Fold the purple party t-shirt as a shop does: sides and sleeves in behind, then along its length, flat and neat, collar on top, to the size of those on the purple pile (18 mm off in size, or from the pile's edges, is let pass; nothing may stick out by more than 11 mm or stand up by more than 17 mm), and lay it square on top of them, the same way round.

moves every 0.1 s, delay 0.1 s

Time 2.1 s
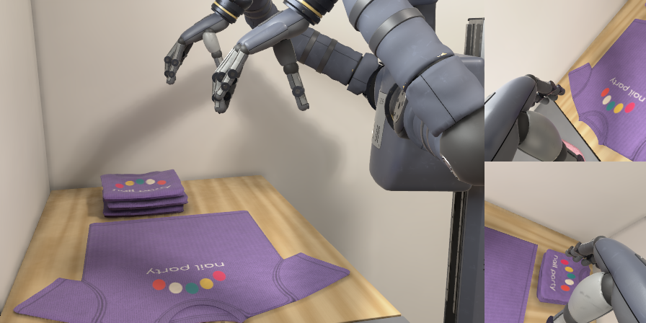C513 R474523547500600500400500509096t515488623i521606624m504606625r487607622l472604602e516498621 L505525457500600500600500491096t515512623i521394624m504394625r487393622l472396602e568533413

hold
B496500498
B485500492
B470500484
B457501477
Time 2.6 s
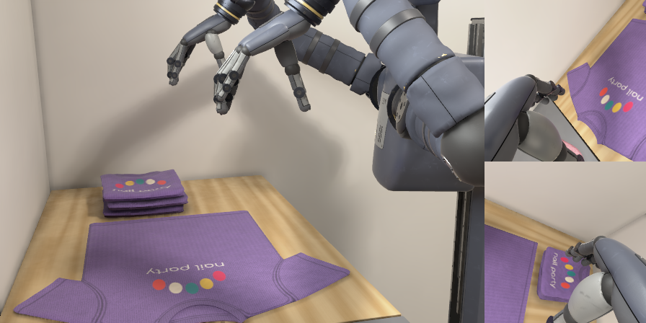C513 R477524549501600500401501510096t515488623i521606624m504606625r487607622l472604602e519498621 L506526458501600500599499490096t515512623i521394624m504394625r487393622l472396602e570533413

R506497501 L506497501 B447501471
B441502469
B440502469
R500500500 B444502472
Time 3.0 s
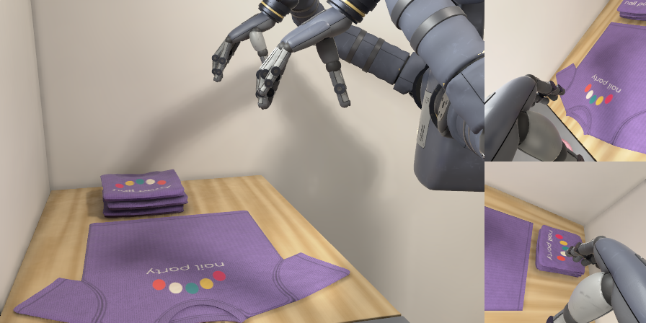C513 R502523557500600500402500519096t515488623i521606624m504606625r487607622l472604602e546498625 L523525464500600500598500481096t515512623i521394624m504394625r487393622l472396602e580533414

B452501477
B463501482
R497501499 B477500488
B491500496
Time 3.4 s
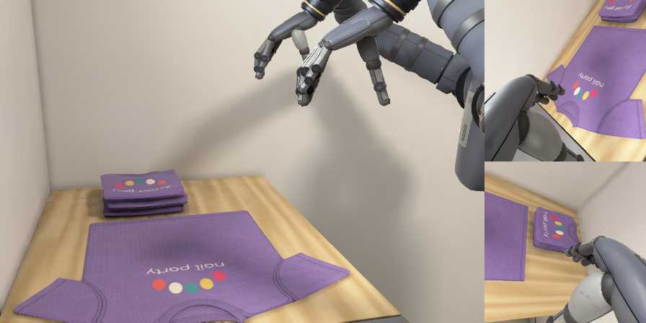C513 R522523561500600500403500525096t515488623i521606624m504606625r487607622l472604602e573498627 L537525466500600500597500475096t515512623i521394624m504394625r487393622l472396602e591533413

B499500505
B501500515
B500500526
L503499498 B500500536
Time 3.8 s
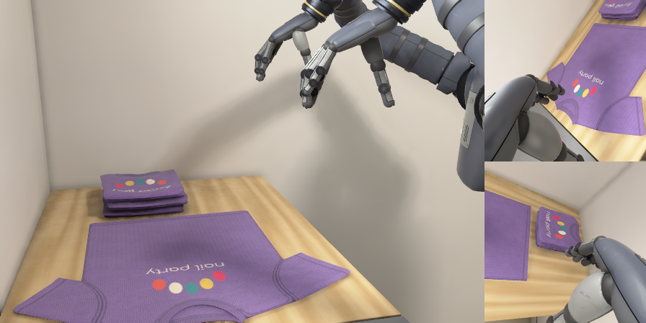C513 R521523558500600500403500523096t515488623i521606624m504606625r487607622l472604602e575498625 L539525464500600500597500477096t515512623i521394624m504394625r487393622l472396602e594533412

R502499498 B500500545
B500500553
L500501499 B500500561
L501500499 B500500567
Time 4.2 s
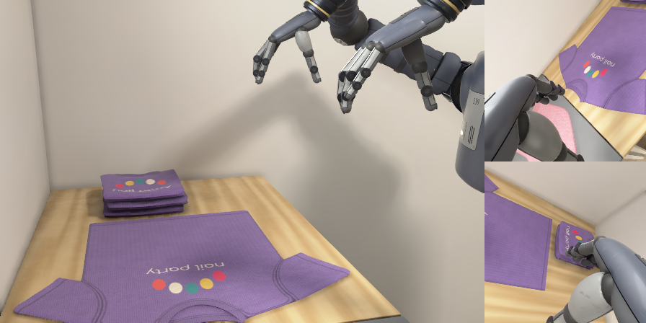C513 R520523539500600500400500509096t515488623i521606624m504606625r487607622l472604602e564498615 L551525449500600500600500491096t515512623i521394624m504394625r487393622l472396602e612533406

R502499499 B500500572
B500500576
L501500500 B500500579
B500500581
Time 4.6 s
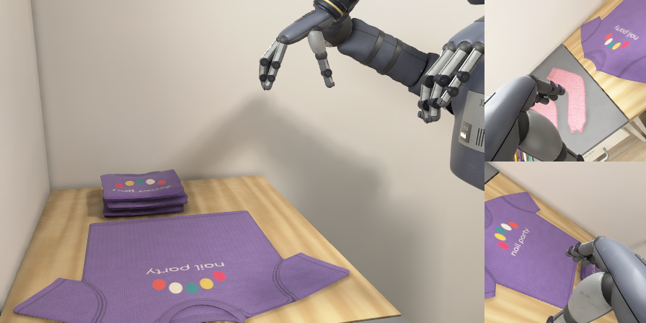C513 R524523511500600500401500487096t515488623i521606624m504606625r487607622l472604602e551498595 L574525430500600500599500513096t515512623i521394624m504394625r487393622l472396602e641533401

B500500581
B500500580
B500500577
B500500574
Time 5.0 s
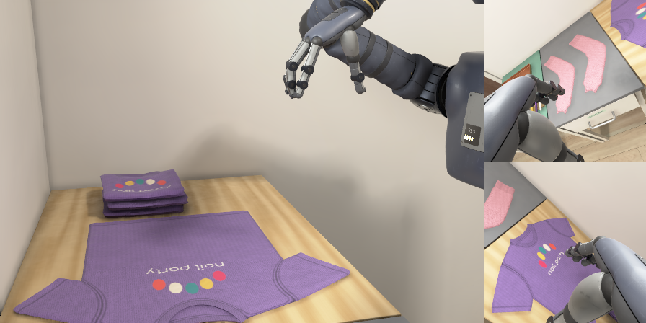C513 R535523482500600500407500463096t515488623i521606624m504606625r487607622l472604602e541498570 L604525415500600500593500537096t515512623i521394624m504394625r487393622l472396602e675534404

B500500569
B500500562
B500500555
R499500501 L499499501 B500500547
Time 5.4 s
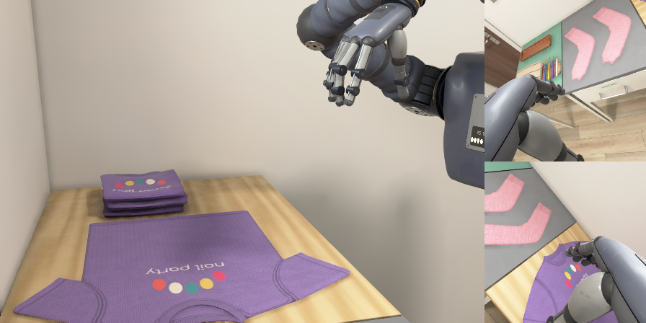C513 R549523461500600500416500446096t515488623i521606624m504606625r487607622l472604602e537498547 L630525409500600500584500555096t515512623i521394624m504394625r487393622l472396602e703534413

B500500538
L499500501 B500500528
R499500501 B500500519
L498500500 B500500509
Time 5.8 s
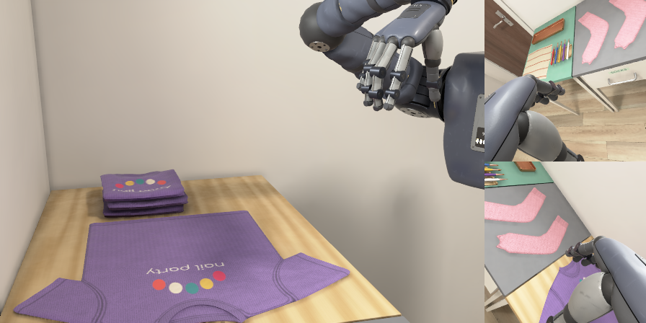C513 R558523452500600500422500437096t515488623i521606624m504606625r487607622l472604602e537498534 L643525408500600500578500563096t515512623i521394624m504394625r487393622l472396602e718533420

R499500501 B506500502
B519500499
B535500499
B547500499
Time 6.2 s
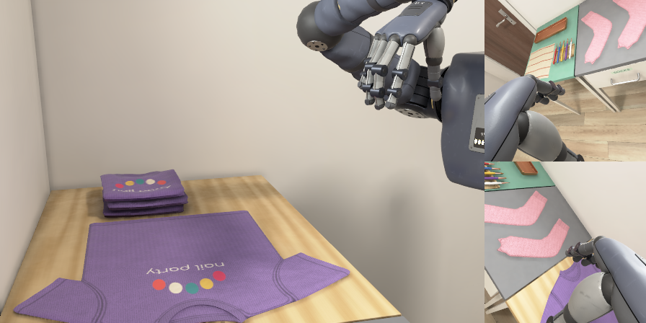C513 R556522448500600500423499436096t515488623i521606624m504606625r487607622l472604602e535498530 L642524405499600500577501564096t515512623i521394624m504394625r487393622l472396602e718533419

B554500499
R498501499 B556500500
B551500500
L501499502 B542500500
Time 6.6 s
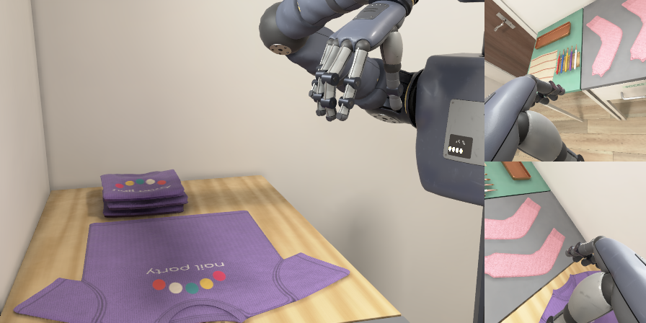C513 R537523432500600500423500436096t515488623i521606624m504606625r487607622l472604602e518498516 L622525389500600500577500564096t515512623i521394624m504394625r487393622l472396602e701533405

B528500500
B513500499
B502500493
B499500480
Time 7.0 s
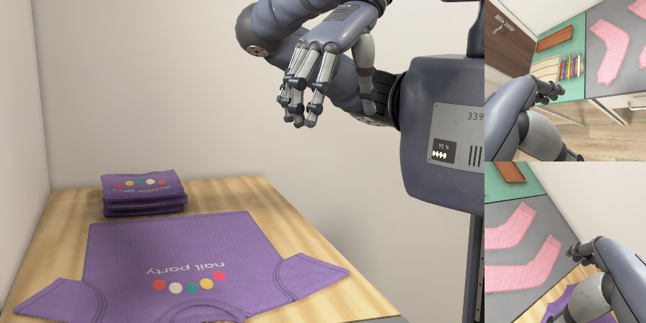C513 R528524426500600500423501436096t515488623i521606624m504606625r487607622l472604602e507498508 L614525383500600501577499564096t515512623i521394624m504394625r487393622l472396602e690533397

B499500464
R496501500 L496500499 B500500449
L495501499 B500500439
R498500502 B500500432
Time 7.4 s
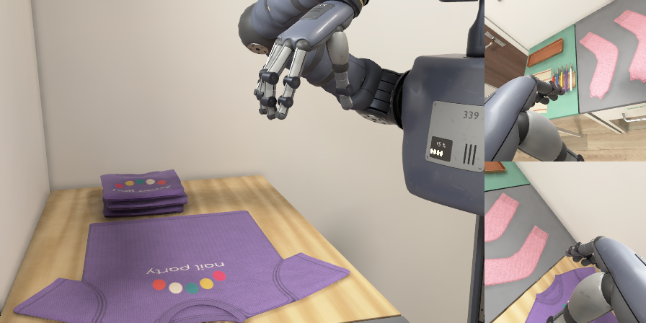C513 R519523437500600500416500446096t515488623i521606624m504606625r487607622l472604602e507498519 L599525384500600500584500554096t515512623i521394624m504394625r487393622l472396602e679533391

B500500429
L501499502 B500500429
B500500434
B500500442
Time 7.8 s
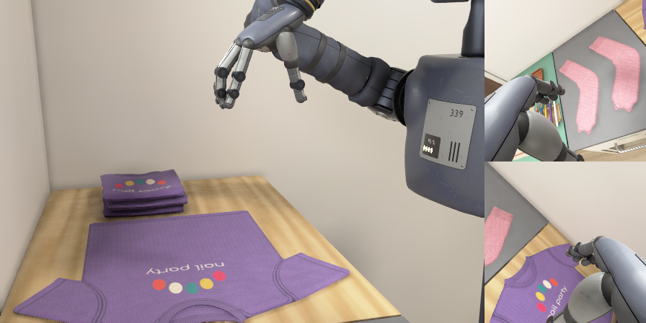C513 R504523461500600500406500465096t515488623i521606624m504606625r487607622l472604602e510498542 L571525392500600500594500535096t515512623i521394624m504394625r487393622l472396602e651532381

B500500453
B500500466
R502500499 L502500499 B500500482
hold
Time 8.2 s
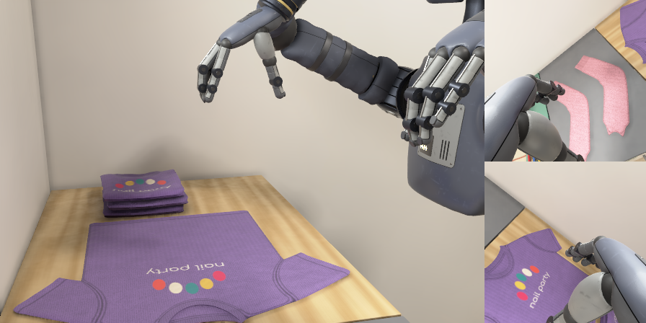C513 R498523476500600500403500477096t515488623i521606624m504606625r487607622l472604602e515498558 L555525400500600500597500523096t515512623i521394624m504394625r487393622l472396602e631532377

R501500498 L501500498
hold
hold
hold
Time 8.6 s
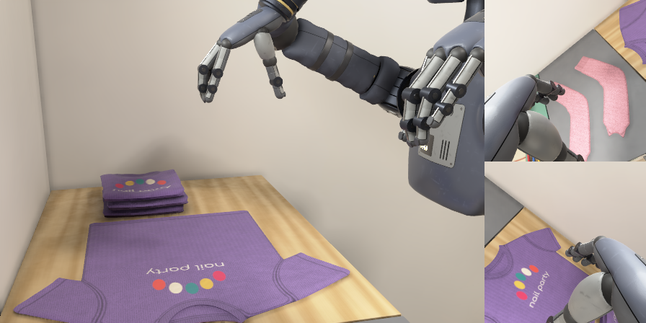C513 R498523475500600500403500477096t515488623i521606624m504606625r487607622l472604602e515498559 L556525399500600500597500523096t515512623i521394624m504394625r487393622l472396602e629533377

R499503506t500504501i500496501m500496500r500496500l500497502e501496507 L499507501t500496501i500504501m500504500r500504500l500503502
R498507511t500512501i500488501m500488500r500488500l500491505e502494516 L499517500t500489501i500512501m500512500r500512500l500509505
R496511518t500511501i500487501m500488500r500488500e499499522 L497528502t500489501i500513501m500512500r500512500
R494515525t500512500i500489500m500488500r500489500l501491504 L495535503t500488500i500511500m500512500r500512500l501509504
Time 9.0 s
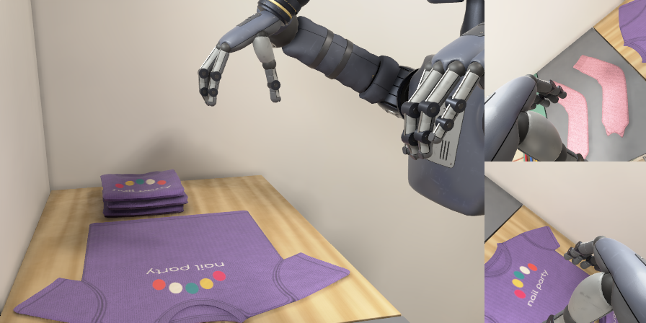C513 R498525479500600500403500477086t515496625i521596626m504598625r488598622l472598606e516497562 L555530399500600500597500523086t515504624i521404626m504402625r488402622l472402606e628537377

R493519531t500502500i500501500m500499500 L492541505t500497500i500499500m500501500r500506500
R492522534t500510500i500496500m500497500r500494500l500494502 L490544507t500490500i500504500m500503500r500506500l500506502e499538506
R492523535500501500500t500504500i500497500m500496500r500497500l500498501 L489544508500501500500t500496500i500503500m500504500r500503500l500502501e504529508
R493523535t500504500r500497500l500497501 L489541509t500496500r500503500l500503501e505524508
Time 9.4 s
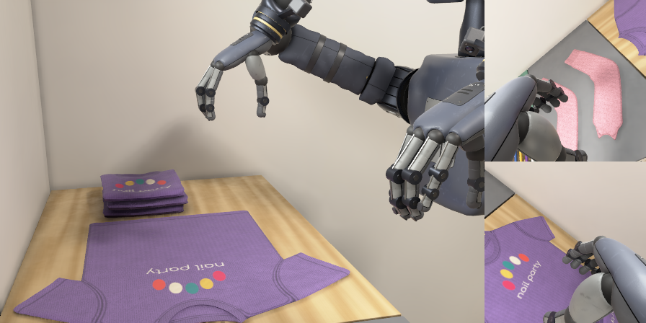C513 R494534492500600500403500478069t515506625i521590626m504591625r488588622l472590609e513502575 L551548401500600500597500522069t515494625i521410626m504409625r488412622l472410609e626553379

R493523535i500501500m500499500r500498500 L488537510i500499500m500501500r500502500
R493524535t500512500i500495500m500498500 L486533511t500488500i500506500m500502500
R493525534t500501500i500498500m500497500 L484529513t500499500i500502500m500503500
R492525534t500505500i500497500 L484526514t500495500i500503500
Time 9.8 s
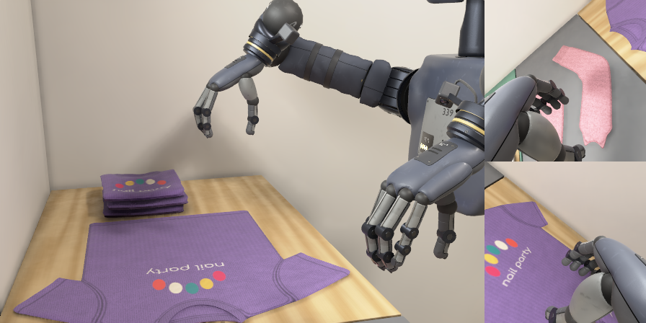C513 R491544507500600500402500478059t515513625i521586626m504587625r488586622l472588610e514509591 L546564406500600500598500522058t515487625i521415626m504413625r488414622l472412610e628562381

R492525535t500495500i500500499m500499500l500501499 L482522517t500506500i500499500m500501500l500499499
R492524535t500496500 L480519521e488478493
R493523532i500501500l500501500e511521530 L480516523l500499500e479485494
R494522529 L480513522e472503498
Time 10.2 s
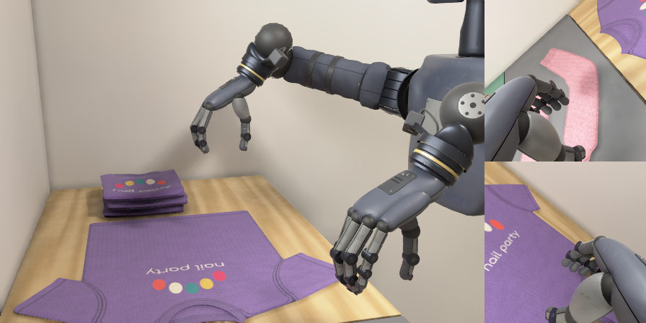C513 R488555522500600500402500478061t515509625i521585625m504586625r488586622l472588609e517517606 L538573414501600500598499522062t515491625i521414626m504414625r488414622l472412609e626556379

R493522528l500499500 L478512523l500501500e461523505
R493524530l500500499 L476514528l500500499
R493527532l500500499 L474515532l500500499
R493528533l500501500 L473515533l500499500
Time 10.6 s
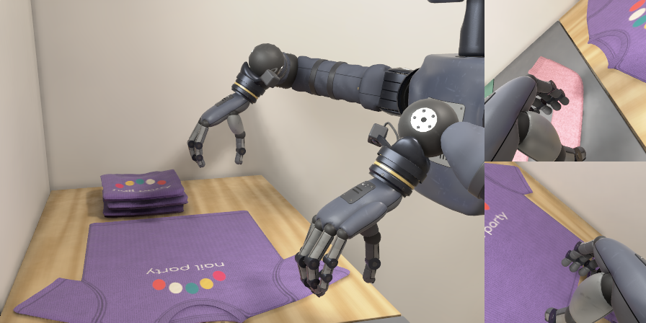C513 R485565534500600500402500478062t515509625i521586625m504586625r488586622l472588609e523525618 L528579425500600500598500522063t515492625i521414626m504414625r488414622l472412609e610564381

R493529531l500500501 L473515532l500500501
R494529528 L473516530
R495530526 L473517529
R495532526l500501500 L474517529l500499500
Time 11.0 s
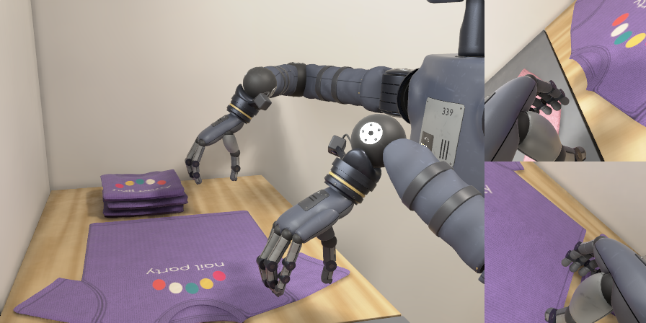C513 R482578547500600500402500478062t515509625i521586625m504586625r488586622l472589609e532532628 L516586438500600500598500522063t515492625i521414626m504414625r488414622l472411609e590575390

R495531523 L475515528
R496527519 L478513525
R497522515 L482511520
R498516510 L487508514
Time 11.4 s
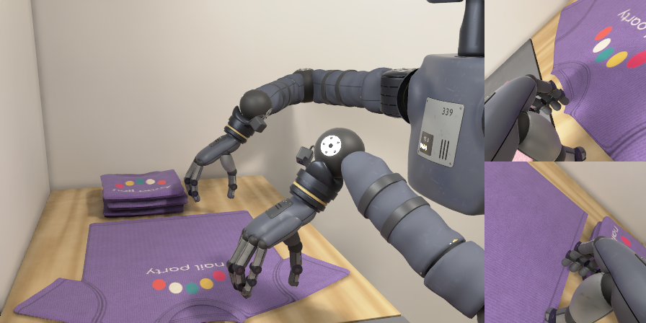C513 R480590557500600500402500478062t515509625i521586625m504586625r488586622l472589609e539537634 L505592450500600500598500521063t515492625i521414626m504414625r488414622l472411609e578581400

R499510506 L493504508
L497501503
hold
hold
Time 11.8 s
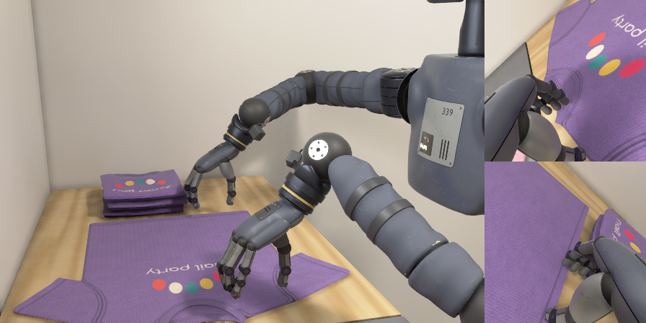C513 R479594559500600500402500478062t515509625i521586625m504586625r488586622l472589609e541538636 L502594452500600500598500522063t515492625i521414626m504414625r488414622l472411609e574583404

hold
hold
Le499494495
Le498483488
Le497475484
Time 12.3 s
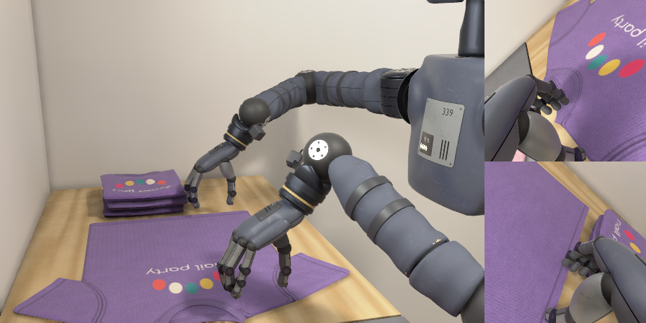C513 R479594559500600500402500478062t515509625i521586625m504586625r488586622l472589609e541538636 L502594453500600500598500522063t515492625i521414626m504414625r488414622l472411609e574582403

Le497472483
Le498472484
Le497472487
Le498479491
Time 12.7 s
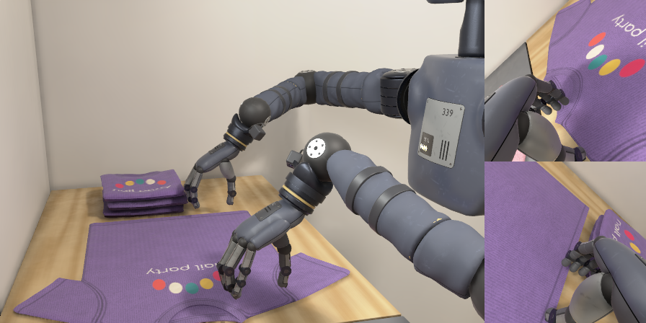C513 R479594559500600500402500478062t515509625i521586625m504586625r488586622l472589609e541538636 L502594452500600500598500522063t515492625i521414626m504414625r488414622l472411609e573570396

hold
hold
hold
R501505500t500504500i500495500m500495500r500495500l500497500 L500505502t500496500i500504500m500505500r500505500l500503500
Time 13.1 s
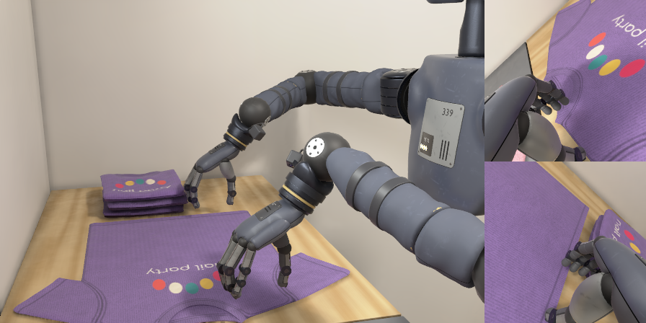C513 R479594559500600500402500478062t515509625i521586625m504586625r488586622l472589609e541538636 L502594452500600500598500522063t515492625i521414626m504414625r488414622l472411609e573565393

R501510500l500497500 L500510503l500503500
R500513499t500504500i500496500r500496500l500499499 L499513504i500504500l500502499
R500512499500501500500t500503500l499499499 L499512503i500501500m500501500l499501499
R500507500t500508499i500496499m500498499l499500498 L500508502t500491499i500504499m500503499
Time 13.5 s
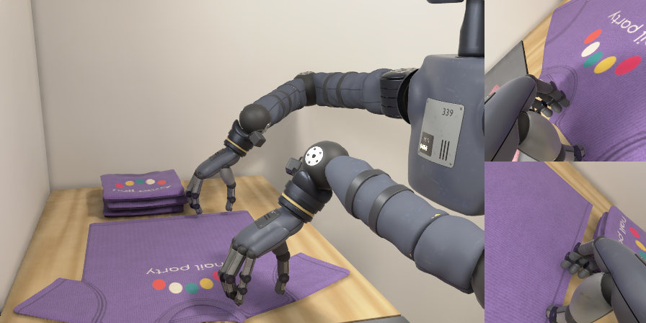C513 R479598559500600500402500478054t515512625i521581625m504581625r488581622l473583611e541539636 L502598454500600500598500522055t515489625i521418626m504419625r488419622l473416610e573567394

Rt500501500i500498500m500499500 L500502501t500499500i500501500m500501500
Rt500498500i500501500l501497499 Lt500493500i500505500m500502500
Rl500501499 Lt500503500i500499500m500499500
Ri500501500 Lm500499500
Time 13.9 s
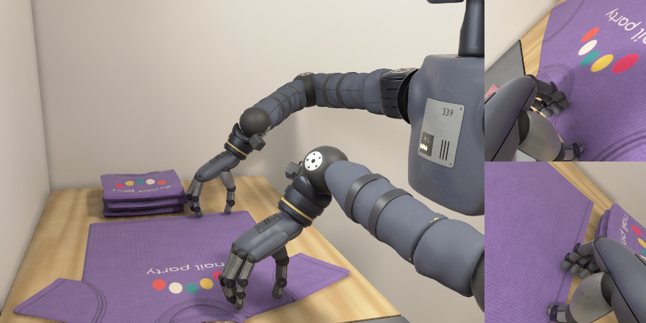C513 R479599559500600500402500479051t515514625i521580625m504580625r488581622l473581610e541540635 L502599454500600500598500522046t515483625i521422626m504421625r488419622l472417610e573568395

R500501500 L500501500
L500502500
R501502500 L500502500
R500502500 L500502500
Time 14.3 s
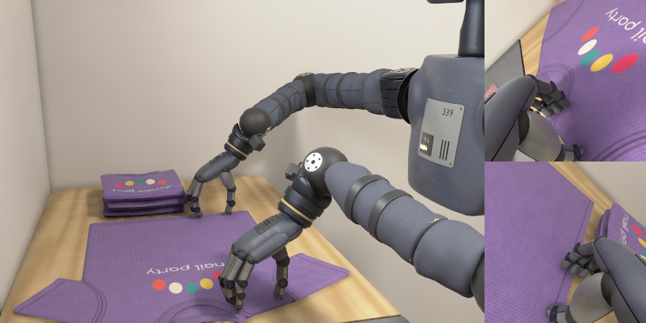C513 R479600559500600500402500479052t515513624i521580625m504580625r488581622l473582609e541540635 L502600454500600500598500522052t515487624i521420625m504420625r488419622l472417610e573568395

R500502500 L500503500
L501504500
R500501500 L501503500
R500502500m500501500 L500503500
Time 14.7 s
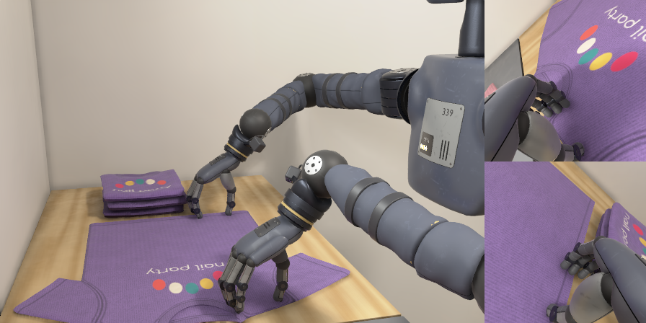C513 R479600559500600500402500479052t515513624i521580625m504580625r488581622l473582609e541540635 L502601454500600500598500522052t515487624i521419625m504420625r488419622l472417610e573569395

L500504500
R500502500
hold
hold
R500502500
R500503500
hold
L500503500m500499501
R500504500
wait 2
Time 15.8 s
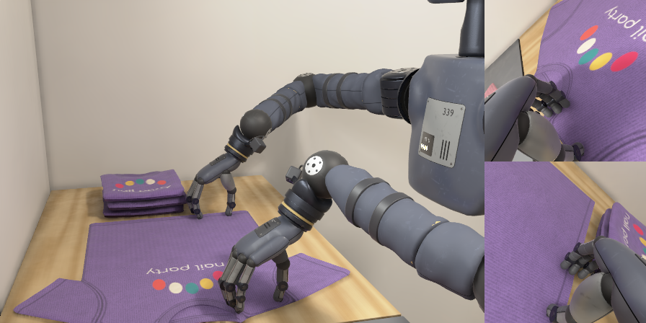C513 R479601559500600500402500479052t515513624i521580625m504580625r488581622l473582609e541540635 L502601454499600500598501522052t515487624i521419625m504420625r488419622l472417610e573569395

Rt500505500i500495500m500496500r500495500l500494500 Lt500495500i500505500m500505500r500505500l500503500
Rm500495500
Ri500495500r500495500l500494500 L500504500t500495500i500505500m500505500r500505500l500503500
Rt500505500i500495500m500496500r500495500l500494500 Lt500496500i500505500m500505500r500505500l500503500
Ri500495500m500496500r500495500l500494500 Lt500496500i500505500m500505500r500505500l500503500
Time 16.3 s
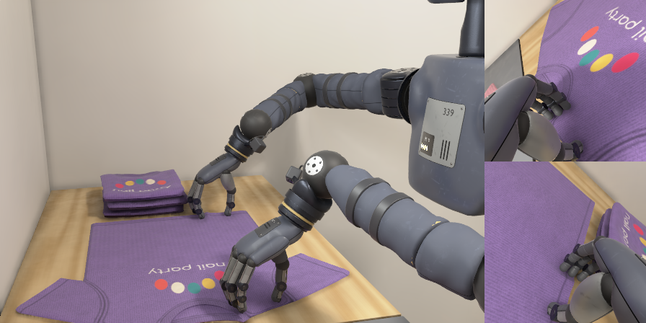C513 R479601559500600500402500479045t515516624i521576625m504576625r488576622l473575609e541540635 L502601454499600500598501522044t515484624i521424625m504425625r488424622l472421610e573569395

Rt500505500i500495500m500496500r500495500l500495500 Lt500496500i500505500m500505500r500505500l500503500
Rt500505500i500495500m500496501r500495500l500495500 Lt500495500i500505500m500505500r500505500l500503500
Rt500505500i500495500m500496501r500495500l500495500 Lt500495500i500505500m500505500r500505500l500504500
Rt500506500i500495500m500495500r500495500l500495500 Lt500495500i500505500m500505500r500505500
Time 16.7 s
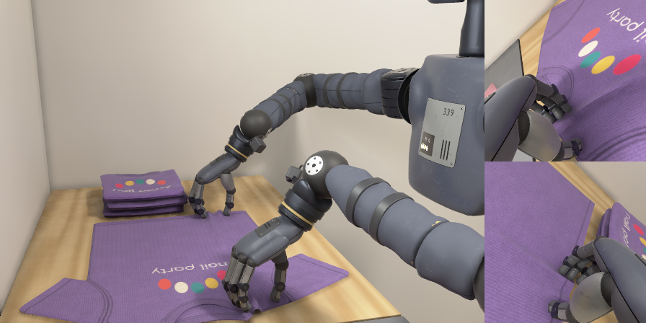C513 R479601559500600500402500479036t515519625i521570625m504571625r488569622l472568609e541540635 L502601454499600500598501522035t515480624i521430625m504431625r488431622l472425610e573569395

Rt500506500i500495500m500495500r500495500l500495500 L500503499t500495500i500505500m500505500r500505500l501504500
Rt500506500i500495500m500495500r500495500l500495500 Lt500494500i500505500m500505500r500505500l501505500
Rt500507500i500494500m500495500r500495500l500495500 L500504500t500494500i500505500m500505500r500505500l500505500
Rt500507500i500494500m500495500r500495500l500495500 L500504500t500494500i500505500m500505500r500505500l500505500
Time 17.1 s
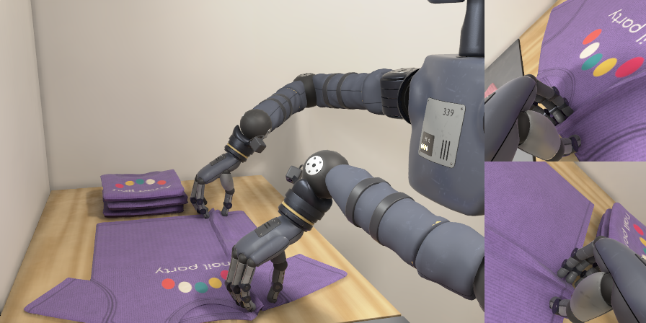C513 R479601559500600500402500479026t515524625i521565626m504564625r488562622l472562609e541540635 L502601454499600500598501522024t515476625i521435625m504437625r488437622l473430610e573569395

Rt500507500i500494500m500495500r500494500l500495500 L500504500499501499500t500494500i500505500m500505500r500505500l500506500
Rt500508499i500494499m500495500r500494500l500495500 Lt500494500i500505500m500505500r500505500l500506500
R499504500t500508499i500493499m500495500r500494500l501495500 L500504500500500499500t500493500i500505500m500505500r500505500l500506500
Rt500507499i500494500m500495500r500494500l501495500 Lt500493500i500506500m500505500r500505500l500506500
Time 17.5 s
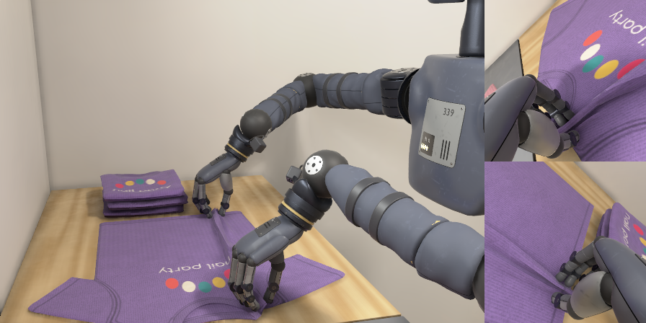C513 R479601559500600500402500479012t515531625i521558625m504558625r488555622l472555609e541540635 L502601454500600500598500521012t515470625i521442626m504443625r488444622l472438610e573569395

Rt500506500i500495500m500495500r500494500l500495500 Lt500493500i500506500m500505500r500506500l500506499
Rt500506500i500494500m500495500r500495499l500496500 L500505499t500492499i500506500m500505500r500506500l500506499
Rt500507500i500493499m500495500 Lt500491499i500507499m500506500r500505500l500506500
Rt500502499i500493498m500494499 Lt500496499i500507498m500506499
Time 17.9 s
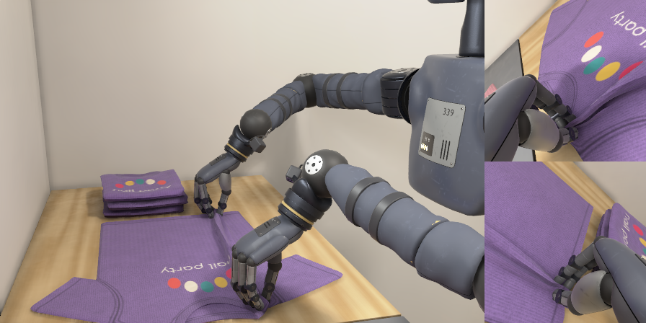C513 R479600559499600500402499479004t515534625i521554626m504553626r488548622l472549609e541540635 L502601454500600500598500521004t515466626i521447626m504447626r487451622l472445609e573569395

Rt500504499i500495499m500495499r500499500 Lt501488496i500507497m500503498l501505500
Rt502519494i499491496m500495497 Lt502474491i499514495m500506496
Rt503532488i498485494m501493496 L501505500t504463484i498519492m501509495
Rt505540482i497480491m501491495 Lt504461482i496521491m501511495
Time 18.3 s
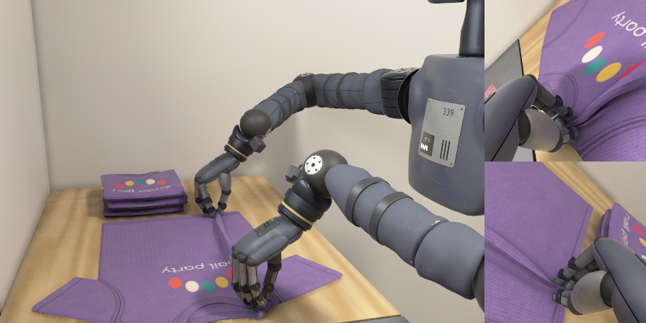C513 R479600559500600500402500479002t515534626i522551626m504551626r488547621l472549609e541540635 L502601454500600500598500521001t515465626i523448626m504448626r487452622l473451609e573569395

hold
hold
R500504501m500489494 Lt504461481
Ri497480490
hold
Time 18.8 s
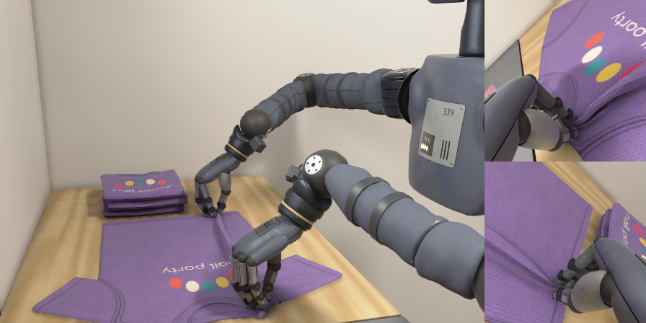C513 R479600559500600500402500479001t515535626i522551626m504552626r488547621l472549609e541540635 L502601454500600500598500521001t515465626i523449626m503448626r487452622l473451609e573569395

Rt504538482i497479490
L500504499
R499505501
hold
R499504500 L500505500
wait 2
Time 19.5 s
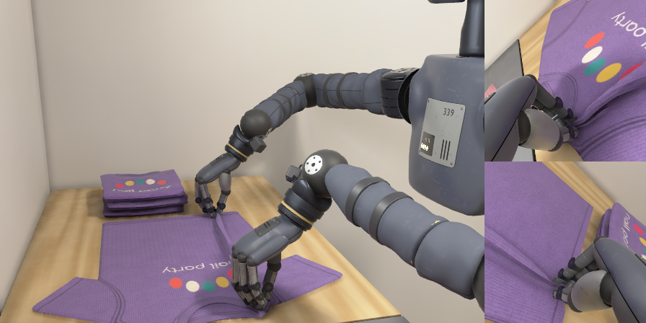C513 R479600559500600500402500479000t515537625i522552626m502551625r488547621l472549609e541540635 L502601454500600500598500521001t515465626i523449626m503448626r487452622l473451609e573569395

hold
hold
R499505501
hold
hold
hold
R499504501
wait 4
R499501501 L500500499
R499496501 L500495499
R499488501 L500488499i496520490
R499480501 L501480499r500501499
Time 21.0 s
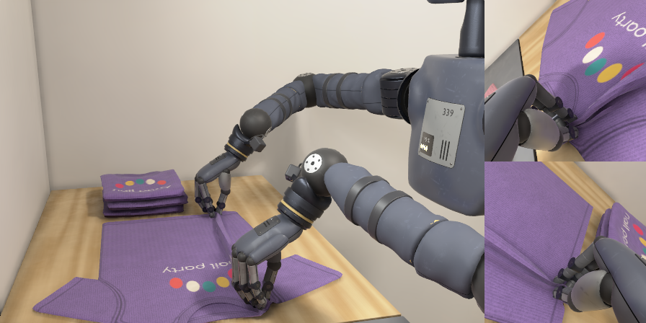C513 R479600559500600500402500479000t515537625i522552626m502551625r488547621l472549609e541540635 L502600454500600500598500521001t515465626i523449626m503448626r487452622l473451609e573568395

R500475501 L501475499m502512494
R500473500500499500500 L500473499t504461482
R500472501 L501472500
R501472501 L502471500
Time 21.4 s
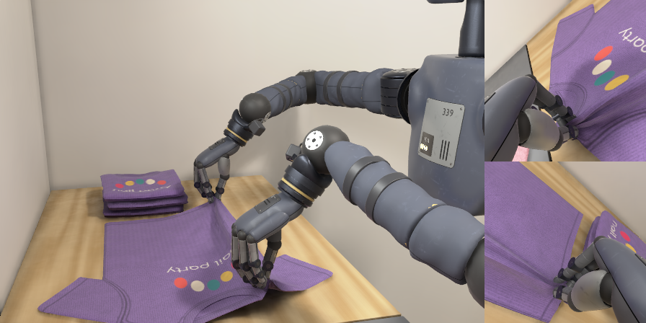C513 R479590559500600500402500479000t515538625i522553626m502551625r488547621l472549609e542538636 L502590454500600500598500521001t516464626i522448626m507447627r487453622l473451609e570565394

R503472501 L503472500
R503473501 L503472500
R504472502 L504472500
R505472502 L505472501e493482499
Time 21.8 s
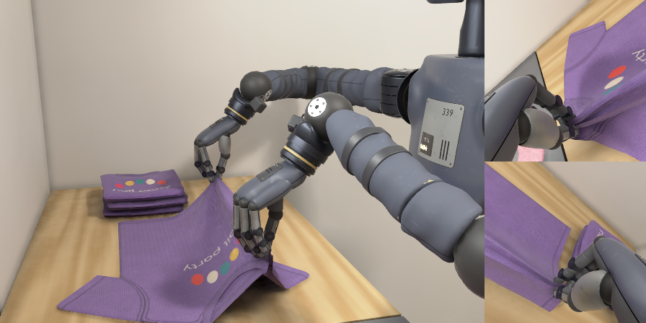C513 R480578559500600500402500478000t515538625i522553626m502551625r488547621l472549609e542535637 L503578454500600500598500521001t516463626i522447626m508447627r487453621l473451609e567560395

R505472501 L506472501e494477498
R506472501 L507472501e496473496
R507473502 L507473501e497468496
R508473502 L508473501e500467494
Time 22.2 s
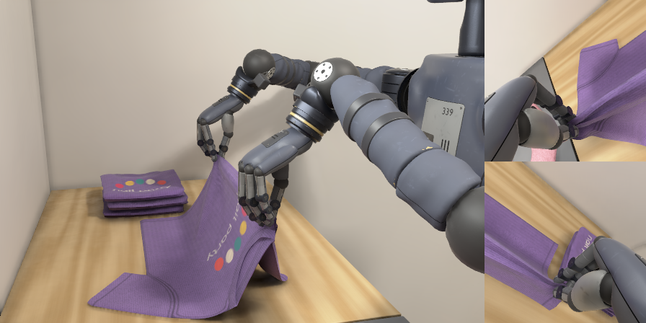C513 R482566560500600500402500478000t515538625i522553626m502551625r488547621l472549609e543531637 L506566454500600500598500521001t516463626i522447626m508447627r487453621l473451609e565550394

R508476502 L508475501e502468495
R507479501 L507480501e503473496
R505485500 L505486501e502481497
R503490500 L503490501e502487499
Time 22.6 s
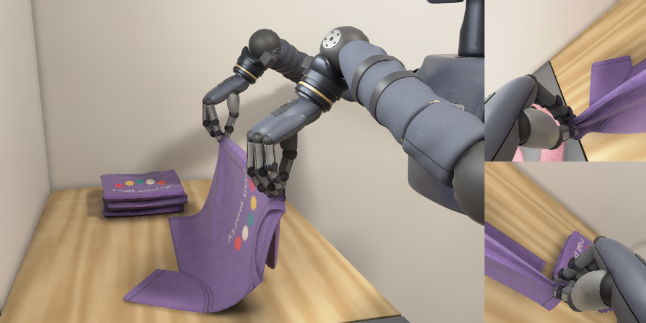C513 R485555561500600500402500478000t515538625i522553626m502551625r488547621l472549609e543529637 L509555455500600500598500521001t516463626i522447626m508447627r487453621l473451609e565537392

L501495500e501492500
hold
hold
hold
